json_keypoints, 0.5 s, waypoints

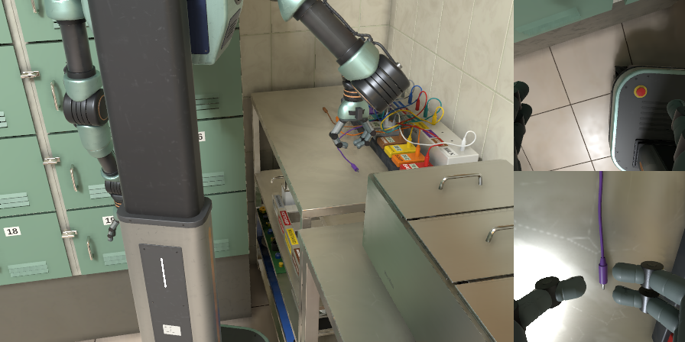R 303 -423 939, -7 -1 -100, 42 -91 -2, 22, tips 0 -20 129, 12 19 131, -12 19 131. L 214 263 608, 15 3 -99, 0 -100 -4, 126, tips 0 75 145, 12 -74 147, -12 -74 147. Base. Camera -1095 -417 1641, 86 17 -49, 18 -98 -3
{"right": {"points": [311.2, -421.6, 1059.0, 294.6, -403.8, 939.7, 312.0, -441.6, 938.9], "thumb": [0.0, -19.9, 129.1], "index": [11.5, 18.9, 130.5], "middle": [-11.5, 18.8, 130.8]}, "left": {"points": [195.9, 258.9, 726.8, 214.1, 190.0, 605.7, 214.4, 336.1, 610.8], "thumb": [0.0, 75.1, 145.5], "index": [11.5, -74.1, 146.5], "middle": [-11.5, -74.1, 146.5]}, "base": [0.0, 0.0, 0.000]}

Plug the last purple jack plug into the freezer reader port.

{"right": {"points": [314.8, -420.8, 1058.3, 297.9, -403.1, 939.0, 315.2, -440.9, 938.2], "thumb": [0.0, -20.2, 129.6], "index": [11.5, 19.0, 130.9], "middle": [-11.5, 18.5, 130.7]}, "left": {"points": [198.5, 259.3, 726.0, 216.4, 190.3, 605.0, 216.8, 336.3, 609.9]}, "base": [-5.2, 3.5, -0.039]}
